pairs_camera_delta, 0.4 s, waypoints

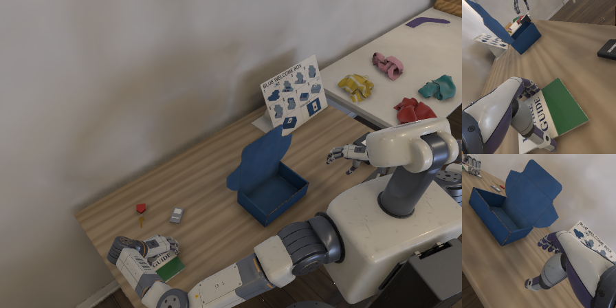R 449 52 1395, -32 55 77, -86 -51 0, 80, tips 15 0 124, 22 94 126, 4 94 126, -13 95 121, -27 92 108. L -242 387 1235, 7 65 76, -78 51 -37, 96, tips 15 24 116, 21 -93 125, 4 -93 125, -12 -94 122, -27 -98 106. Base. Camera 1169, 1 -70 -72

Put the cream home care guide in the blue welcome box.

R: position x=+0 y=+0 z=+0 grip=-1 thumb thumb_x=+1 thumb_y=+0 thumb_z=+0 index index_x=+1 index_y=+0 index_z=+0 middle middle_x=+0 middle_y=+0 middle_z=+0 ring ring_x=+0 ring_y=+0 ring_z=+0 little little_x=-1 little_y=+3 little_z=-1 | L: position x=+1 y=-7 z=-7 rotation rx=+0.2 ry=+0.3 rz=-0.3 grip=-10 thumb thumb_x=+0 thumb_y=-12 thumb_z=+5 index index_x=+0 index_y=+12 index_z=+0 middle middle_x=+0 middle_y=+10 middle_z=-1 ring ring_x=+0 ring_y=+3 ring_z=+0 little little_x=+0 little_y=+3 little_z=+2 | base forward=+0 left=+0 turn_left=+0.0
